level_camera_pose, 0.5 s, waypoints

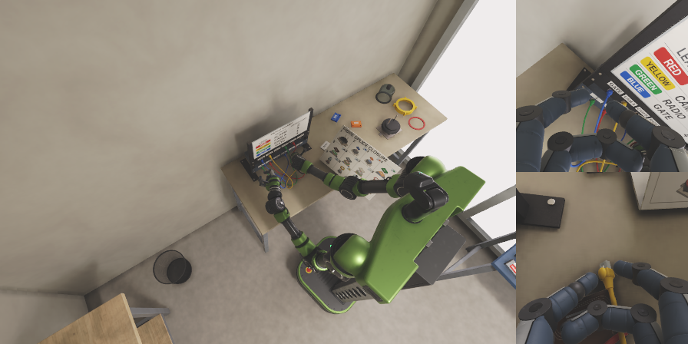R 240 1680 914, 49 83 28, 65 -12 -75, 0, tips 0 -13 146, 12 21 147, -12 -22 98. L -28 1401 678, -40 55 74, 51 -53 67, 0, tips 0 13 146, 12 -21 146, -12 22 97. Base. Camera 2552, -4 89 45, 100 5 0
R560920479549583528565488425000t500500500i500500500m500500500 L493850420460555574551447567000t500500500i500500500m500500500 B500500500

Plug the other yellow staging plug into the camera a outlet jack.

R560921478550583525558490419000t500501500i500500499m500500499 Li500499500
